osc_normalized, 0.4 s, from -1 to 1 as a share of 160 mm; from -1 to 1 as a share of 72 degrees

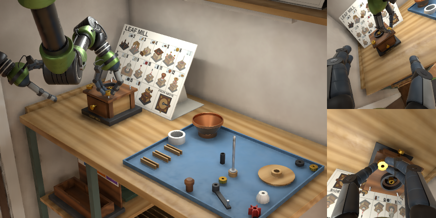R 502 52 132, -1 5 -100, -46 89 4, 16, tips 0 -16 145, 12 16 146, -12 17 146. L 307 135 211, 88 -10 -46, -37 -76 -54, 126, tips 0 75 145, 12 -74 147, -12 -74 147. Base. Camera -570 -1291 880, 64 63 -44, 69 -72 -3

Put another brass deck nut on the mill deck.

[-0.004, -0.001, -0.029, 0.000, 0.000, 0.000, 0.99, 0.000, 0.000, 0.000, 0.000, 0.000, 0.000, 0.000, 0.000, 0.000, 0.000, 0.000, 0.000, 0.000, 0.000, 0.000, -1.00, 0.000, 0.000, 0.000, 0.000, 0.000, 0.000, 0.000, 0.000, 0.000, 0.000, 0.000, 0.000]
